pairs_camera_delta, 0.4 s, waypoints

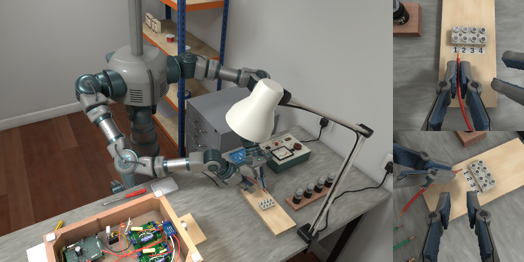R 214 223 1194, 71 53 46, 5 62 -78, 22. L 269 221 1228, 26 97 1, -89 24 -38, 4. Base. Camera 981, 3 -79 -61

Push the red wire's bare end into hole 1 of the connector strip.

R: position x=+6 y=+16 z=+9 grip=+10 | L: position x=+5 y=+14 z=+6 rotation rx=-0.1 ry=+0.6 rz=+0.0 grip=-3
